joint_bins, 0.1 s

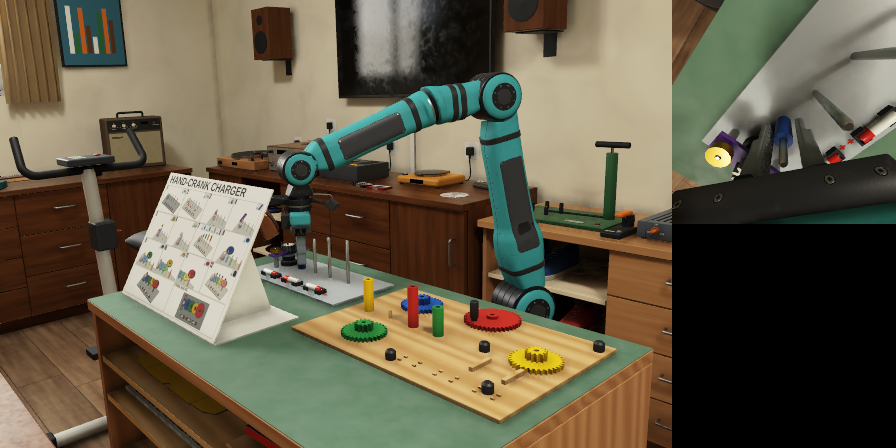R joints 19 6 104 0 70 11, 662 -213 36, 0 0 -100, 50 86 0, 28. Camera 1467 1043 446, -58 -79 -22, -80 60 -4

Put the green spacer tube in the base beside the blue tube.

128 127 126 128 130 128 64
